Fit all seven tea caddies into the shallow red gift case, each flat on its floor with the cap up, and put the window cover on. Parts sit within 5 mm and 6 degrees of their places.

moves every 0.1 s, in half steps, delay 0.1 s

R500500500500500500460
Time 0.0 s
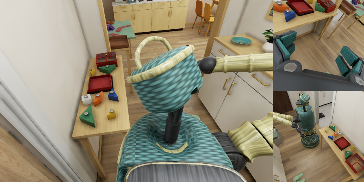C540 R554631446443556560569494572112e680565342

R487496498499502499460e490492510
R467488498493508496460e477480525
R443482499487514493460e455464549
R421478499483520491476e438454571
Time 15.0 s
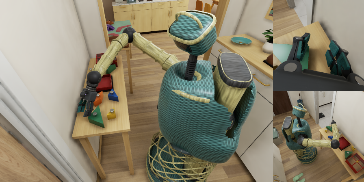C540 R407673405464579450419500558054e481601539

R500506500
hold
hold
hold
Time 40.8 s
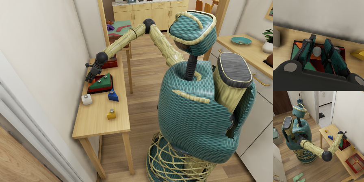C540 R394670493438578498496499600026e521594567

R500498500500500500509
hold
R500494500
R501478499
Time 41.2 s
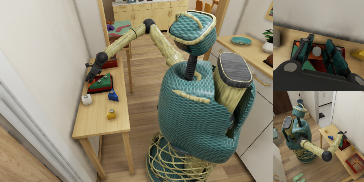C540 R394670493438578498496499600035e521594567

R504460493
R520456469500502500500
R539466443499506499500
R553478423499508499500
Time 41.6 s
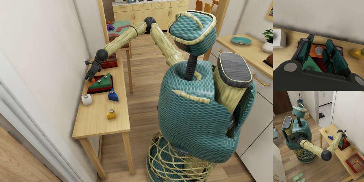C540 R400661485438579499499500600035e523589565

R559486415501510499521
R561494413501510499500
R561498413500508497500e474468464
R561498413499508499500e471468461
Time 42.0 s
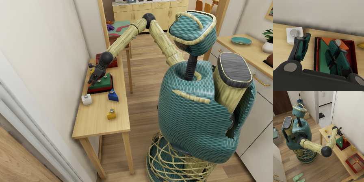C540 R413660467439579503505500600056e519581558

R561498413500510500500e465462453
R562500412501510499500
R562502412500508497500
R561502413500508497500
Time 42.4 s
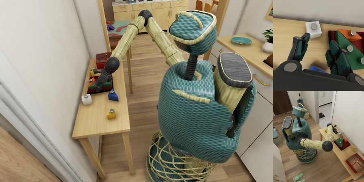C540 R425660450439579507512500599056e511572547

R561500413499510499500
R561500413499510499500
R561502413500508497500
R559506415500508497500
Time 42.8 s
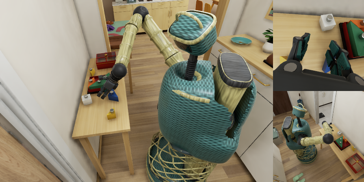C540 R439660429441580512519500598056e503563530

R558506416499510499500e460470410
R553508426500508500500
R543510438501506499500
R532512455500504497500
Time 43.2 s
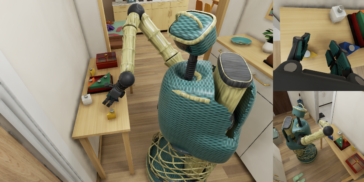C540 R449661415441580515525500597056e495556511

R519514471499502499500
R509510489
R503504497
hold
